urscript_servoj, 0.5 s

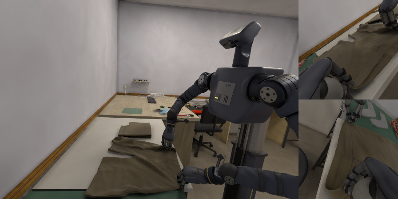R joints 10 56 -51 125 45 -53 -8, 321 -166 41, -5 -11 -99, 46 88 -12, 0, tips 13 47 121, 17 58 125, 4 56 125, -13 52 122, -27 54 109. L joints -18 41 -30 118 29 -24 7, 347 116 25, 15 -34 -93, -81 50 -31, 0, tips 10 -51 120, 21 -55 126, 4 -59 128, -13 -47 122, -28 -49 109. Torso joints 791. Base. Camera 649 636 532, -20 -96 -20, -98 19 6
servoj([0.1720, 0.9838, -0.8855, 2.1739, 0.7828, -0.9231, -0.1350]) # right
rq_move(255) # right
set_thumb([0.013, 0.047, 0.121]) # right
set_index([0.017, 0.058, 0.125]) # right
set_middle([0.004, 0.056, 0.125]) # right
set_ring([-0.013, 0.052, 0.122]) # right
set_little([-0.027, 0.054, 0.109]) # right
servoj([-0.3178, 0.7233, -0.5182, 2.0632, 0.5081, -0.4117, 0.1179]) # left
rq_move(255) # left
set_thumb([0.010, -0.051, 0.120]) # left
set_index([0.021, -0.055, 0.126]) # left
set_middle([0.004, -0.059, 0.128]) # left
set_ring([-0.013, -0.047, 0.122]) # left
set_little([-0.028, -0.049, 0.109]) # left
set_torso([0.791])
set_base([0.000, 0.000, 0.0000])

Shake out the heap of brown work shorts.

servoj([0.0898, 1.1322, -0.8308, 2.2311, 0.8500, -0.7270, -0.1449]) # right
set_thumb([0.019, 0.072, 0.107]) # right
set_index([0.019, 0.037, 0.116]) # right
set_middle([0.005, 0.046, 0.120]) # right
set_ring([-0.012, 0.050, 0.121]) # right
set_little([-0.027, 0.052, 0.109]) # right
set_thumb([0.020, -0.073, 0.107]) # left
set_index([0.020, -0.033, 0.116]) # left
set_middle([0.005, -0.043, 0.120]) # left
